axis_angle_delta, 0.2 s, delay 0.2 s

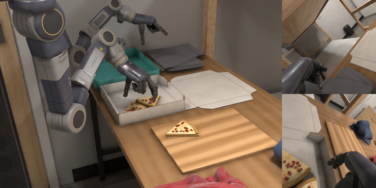R 385 -73 79, 1 0 -100, 80 -61 1, 95, tips 15 -8 124, 24 101 126, 6 102 125, -10 40 66, -21 39 59. L 600 301 159, 38 -8 -92, -84 39 -38, 72, tips 15 12 123, 16 -106 124, 6 -44 75, -10 -40 66, -21 -39 59. Base. Camera 48 -1061 621, 29 84 -46, 94 -35 -5

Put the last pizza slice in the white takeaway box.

right position: 3.8 -8.6 1.4; rotation: 0.00 0.03 -1.00 9.5; gripper: 9.6; thumb: 0.0 -0.2 -0.1; index: 0.0 0.3 -0.1; middle: 0.0 0.3 0.0; ring: 0.0 0.0 0.0; little: 0.0 0.0 0.0
left position: 0.0 0.0 0.0; gripper: 7.2; thumb: 0.0 0.0 0.0; index: 0.0 0.0 0.0; middle: 0.0 0.0 0.0; ring: 0.0 0.0 0.0; little: 0.0 0.0 0.0
base: 0.0 0.0 0.0
